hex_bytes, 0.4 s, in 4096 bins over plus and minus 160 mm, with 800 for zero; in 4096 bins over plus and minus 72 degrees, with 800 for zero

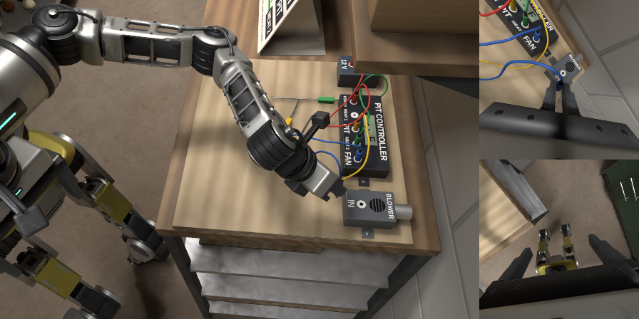R -274 474 217, 0 100 0, -45 0 -89, 110. L 154 685 386, 61 79 8, 49 -30 -82, 12. Base. Camera 1667, -4 83 55, 100 4 0

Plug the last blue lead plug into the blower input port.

80080080080080080000087D8E39F18BC9529A8FF6800800800
